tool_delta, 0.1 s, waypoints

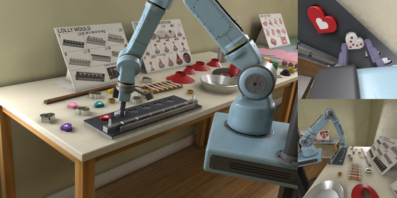R -65 493 1193, -9 100 0, -5 0 100, 38. Base. Camera 1303, 2 34 94, 100 -7 0

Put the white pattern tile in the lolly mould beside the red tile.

R500500501500500500510 B500500500
